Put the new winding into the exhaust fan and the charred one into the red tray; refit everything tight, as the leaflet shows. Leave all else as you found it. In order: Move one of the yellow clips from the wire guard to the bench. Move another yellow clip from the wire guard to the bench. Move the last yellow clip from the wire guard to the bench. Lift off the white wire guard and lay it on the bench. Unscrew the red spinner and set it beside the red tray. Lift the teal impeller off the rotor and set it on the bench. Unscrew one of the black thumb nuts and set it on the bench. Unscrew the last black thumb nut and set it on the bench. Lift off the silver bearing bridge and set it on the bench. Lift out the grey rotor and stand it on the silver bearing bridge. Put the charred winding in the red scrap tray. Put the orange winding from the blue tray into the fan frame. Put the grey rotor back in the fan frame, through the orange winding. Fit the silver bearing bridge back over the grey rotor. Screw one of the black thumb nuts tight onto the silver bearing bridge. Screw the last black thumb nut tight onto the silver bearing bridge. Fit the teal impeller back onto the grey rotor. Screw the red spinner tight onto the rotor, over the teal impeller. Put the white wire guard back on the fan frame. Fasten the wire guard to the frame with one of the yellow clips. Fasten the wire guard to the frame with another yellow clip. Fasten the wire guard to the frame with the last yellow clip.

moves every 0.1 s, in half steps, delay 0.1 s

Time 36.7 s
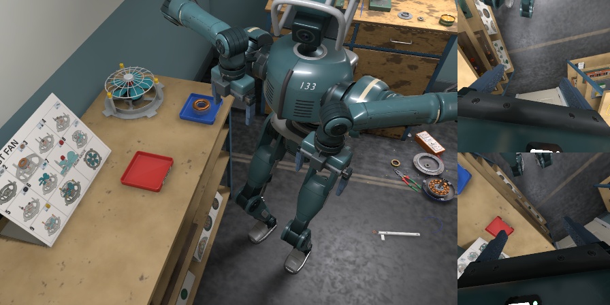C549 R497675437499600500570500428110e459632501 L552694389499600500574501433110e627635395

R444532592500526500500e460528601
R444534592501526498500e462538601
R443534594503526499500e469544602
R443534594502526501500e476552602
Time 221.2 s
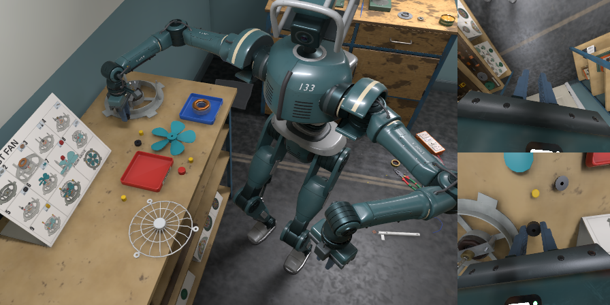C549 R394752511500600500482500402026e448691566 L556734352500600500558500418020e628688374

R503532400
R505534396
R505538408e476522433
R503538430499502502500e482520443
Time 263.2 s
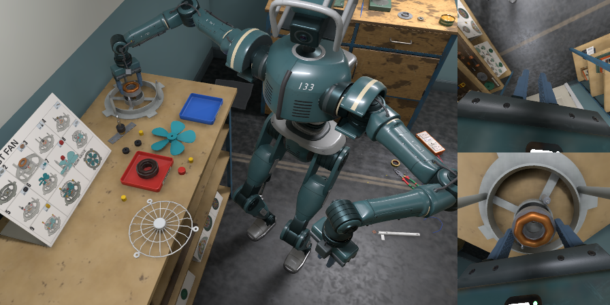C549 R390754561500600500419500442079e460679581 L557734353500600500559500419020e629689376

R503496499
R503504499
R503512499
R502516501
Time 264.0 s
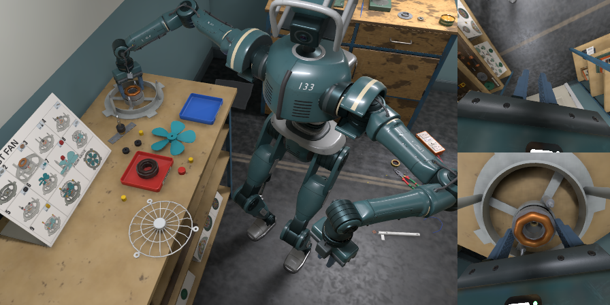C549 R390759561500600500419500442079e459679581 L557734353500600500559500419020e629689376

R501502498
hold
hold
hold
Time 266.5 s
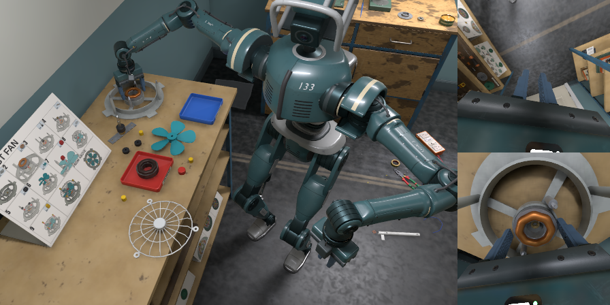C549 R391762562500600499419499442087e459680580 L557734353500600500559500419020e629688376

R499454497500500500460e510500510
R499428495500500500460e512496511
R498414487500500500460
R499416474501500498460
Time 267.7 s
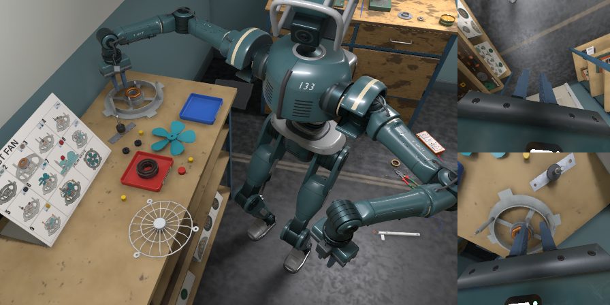C549 R388733535500600500419499442024e453685574 L557734353500600500559500419020e629688376

R492510410
R493522420
R495530430
R496534459
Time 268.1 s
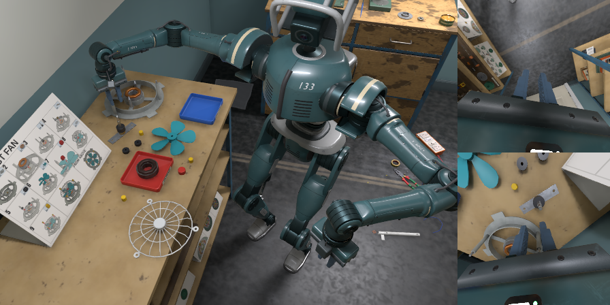C549 R387735516500600500419500442024e445692563 L557734353500600500559500419020e629688376

R499530486
R500518500
hold
R500500500
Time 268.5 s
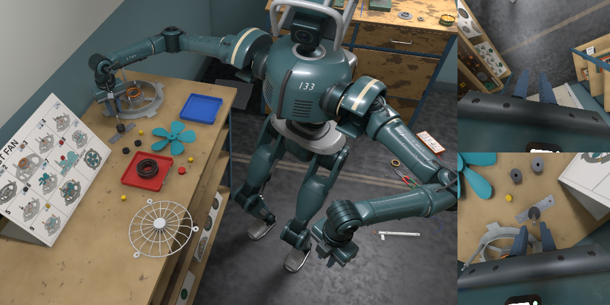C549 R386741510500600500419500442024e443695560 L557734353500600500559500419020e629688376

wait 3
R499502502
hold
hold
R498500499
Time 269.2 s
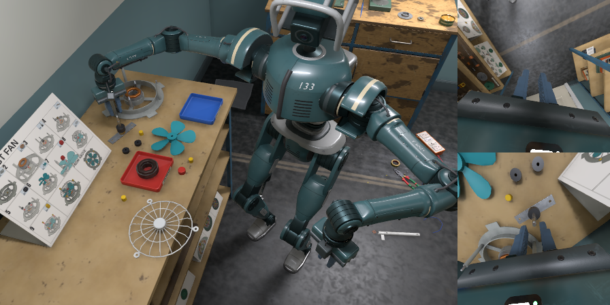C549 R386741510500600499419499442024e443694560 L557734353500600500559500419020e629688376

hold
hold
R500508500501502498500
R499520497501502498493
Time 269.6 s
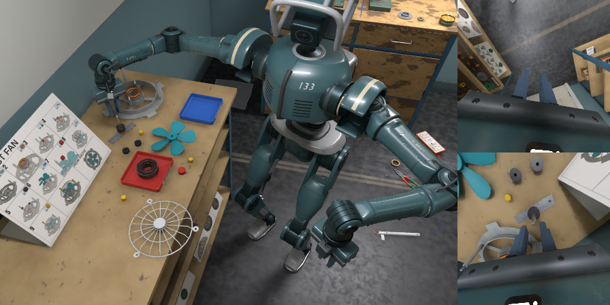C549 R386741510500600499419499442024e443695559 L557734353500600500559500419020e629688376

R499538497
R500546500
R501534503
R500514500
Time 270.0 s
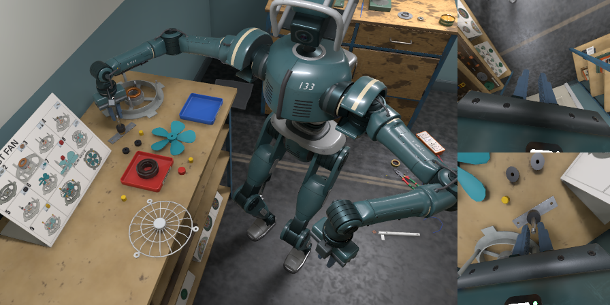C549 R386749510501600500418501443017e443696559 L557734353500600500559500419020e629688376

hold
R500500500
R500500500500500500483
hold
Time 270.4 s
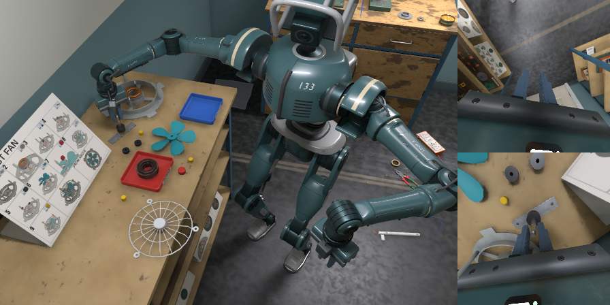C549 R386750510500600500418500443016e443696559 L557734353500600500559500419020e629688376

R500500500
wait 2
R500496500
R500494500
R500486500
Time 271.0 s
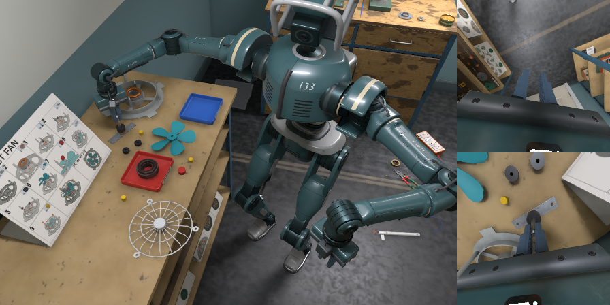C549 R386750510501600500418500443007e443697559 L557734353500600500559500419020e629688376

R500480500
R500478500
R500474504
R502466533
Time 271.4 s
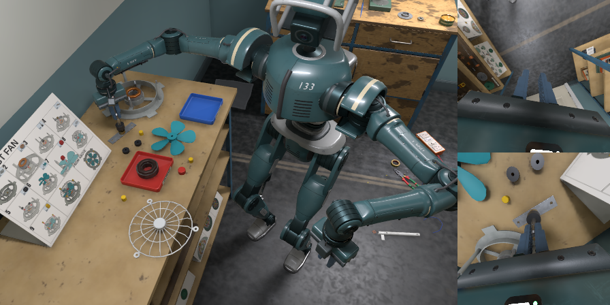C549 R386747510500600500418500443007e443696559 L557734353500600500559500419020e629688376

R505456568
R509454596
R510454606
R509460607
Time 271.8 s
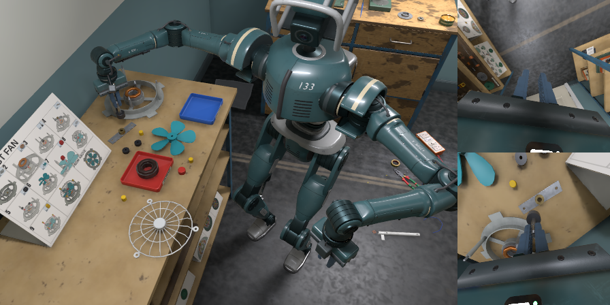C549 R387739522500600500418500443007e447690567 L557734353500600500559500419020e629688376

R508466609500500500500
R509478612e546462548
R511490613e543468541
R509508600
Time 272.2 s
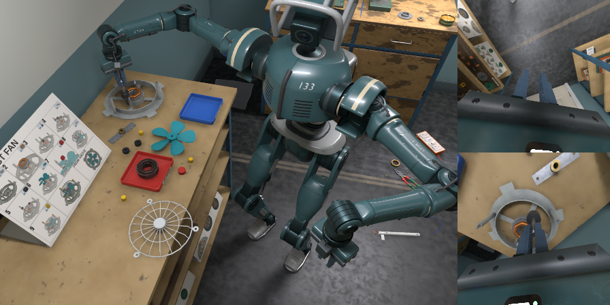C549 R389732545500600500418500442007e456681578 L557734353500600500559500419020e629688376

R507520580
R502528548
R502526517
R502516501
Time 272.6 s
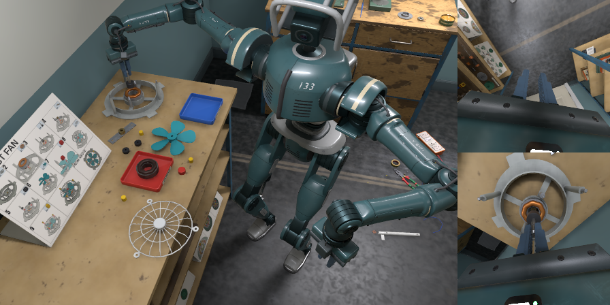C549 R390736562500600499418500442007e462677583 L557734353500600500559500419020e629688376

hold
hold
hold
R498504499500502500500
R498510499
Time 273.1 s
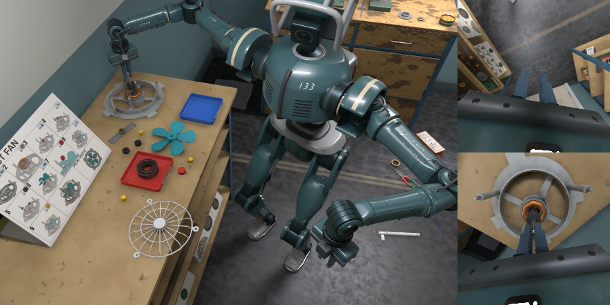C549 R390738562500600500418500442007e462677583 L557734353500600500559500419020e629688376

R498516499
R500518500
R500518500
R502518501
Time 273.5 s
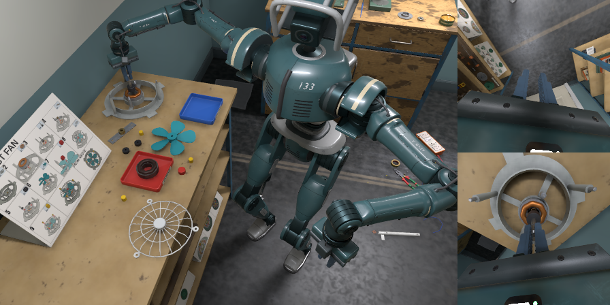C549 R390741562500600500418500443007e462677583 L557734353500600500559500419020e629688376

R500514500
R501510498
R501508498
R500506500
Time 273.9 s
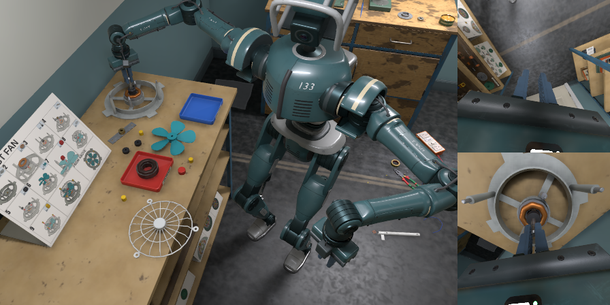C549 R390744562500600500418500443007e462678582 L557734353500600500559500419020e629688376

R500504500
R500500500
hold
hold
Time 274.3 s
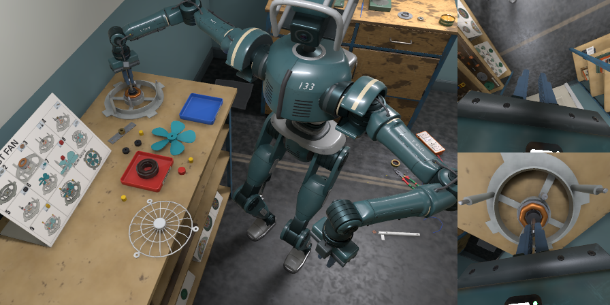C549 R390746562500600500418500443007e461678582 L557734353500600500559500419020e629688376

hold
R500512500
R500524500
R500522500
R500514500
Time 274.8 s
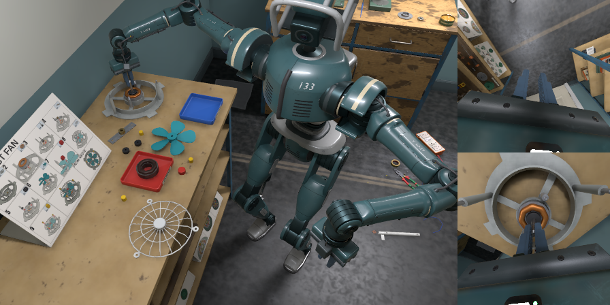C549 R390749562500600500418500443007e461678582 L557734353500600500559500419020e629688376

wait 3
R500500500
hold
hold
R500502500500500500511
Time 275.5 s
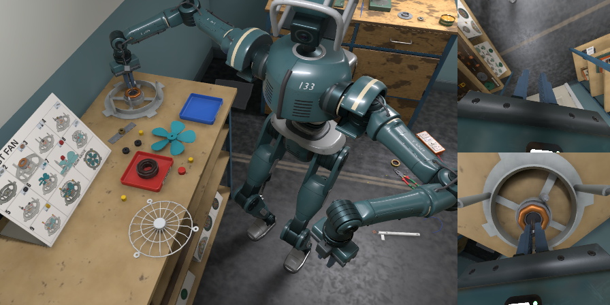C549 R390750562500600500418500443007e461678582 L557734353500600500559500419020e629688376

hold
hold
hold
R500498500
R500490500
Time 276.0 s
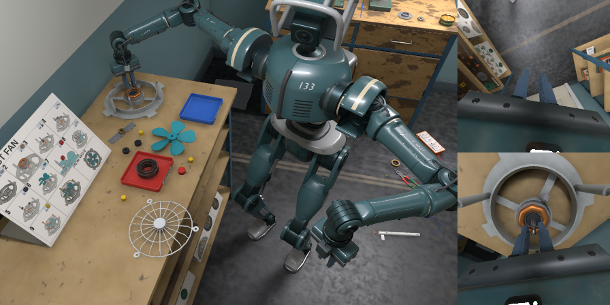C549 R390750562500600500418500443018e461678582 L557734353500600500559500419020e629688376

R500478500
R500466500
R502458497500500500522
R500456477500494500500
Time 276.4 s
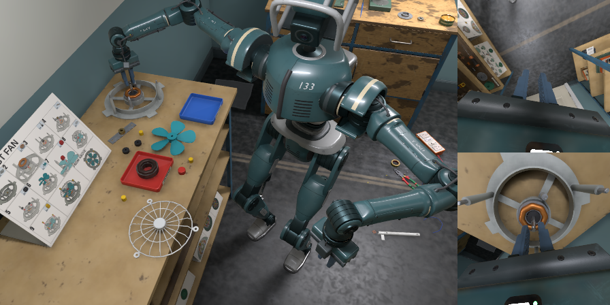C549 R390745562500600500418500443019e461678582 L557734353500600500559500419020e629688376

R497462454500488500500
R494484431500484500500
R493506420500484500500
R493526408500486500500
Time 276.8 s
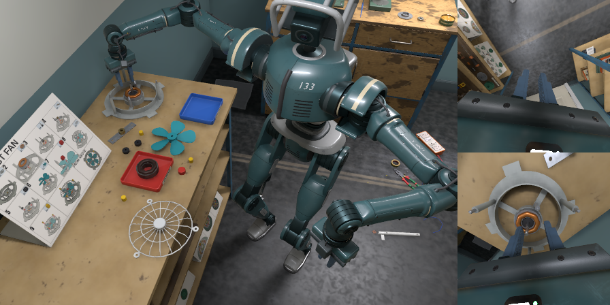C549 R389739551500600500423500436040e460679581 L557734353500600500559500419020e629688376

R493538404500486500500
R493544404500486500500
R494544406500484500500
R493546404500484500500
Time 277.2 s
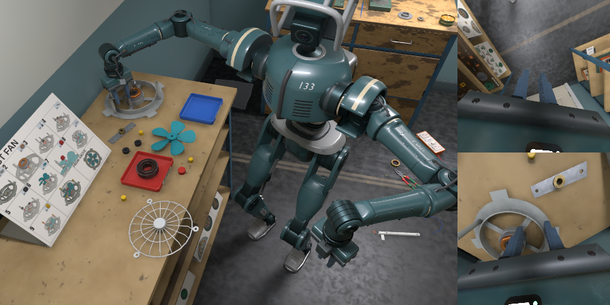C549 R388747532500600500430500429040e452686573 L557734353500600500559500419020e629688376

R492548403499484502500
R494548415499486502500
R495544437500486500500
R497538466
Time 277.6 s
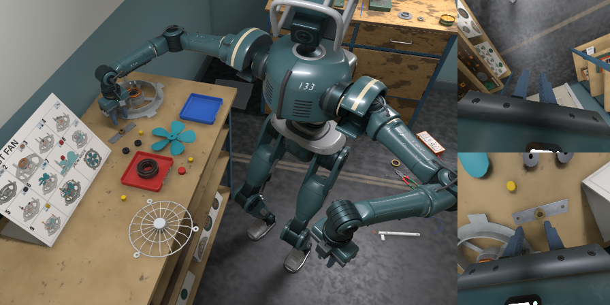C549 R387757513500600500438500421040e445695562 L557734353500600500559500419020e629688376

R498530487
R500518500
hold
hold
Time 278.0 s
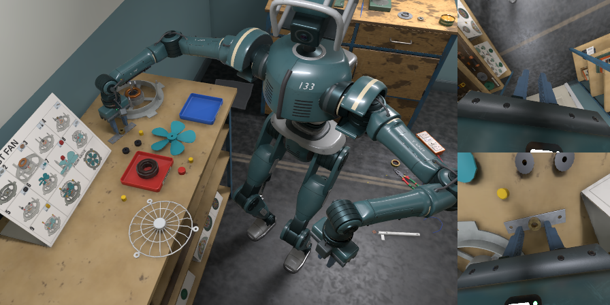C549 R386762510500600500440500420040e443698559 L557734353500600500559500419020e629688376

hold
R498508499
R499516497499498502495
R499522497
R500522500500500500500
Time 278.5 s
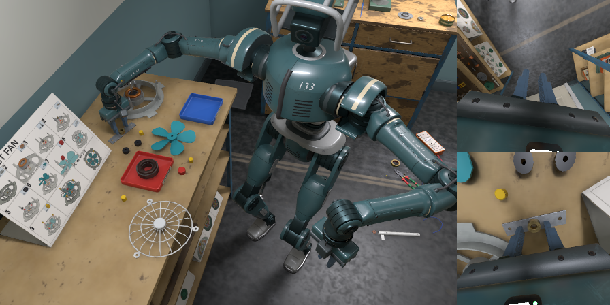C549 R386764510499600500441499419036e443699558 L557734353500600500559500419020e629688376

R500516500
R500508500
hold
hold
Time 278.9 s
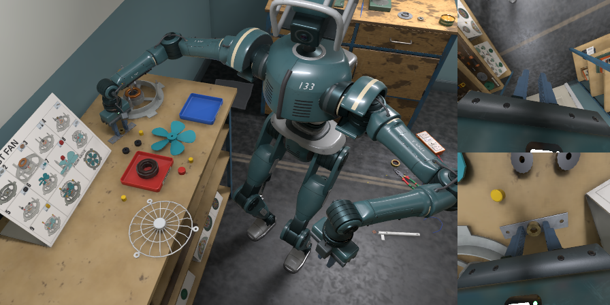C549 R386767510500600500440500420035e443700558 L557734353500600500559500419020e629688376

R500500500500500500465
hold
hold
hold
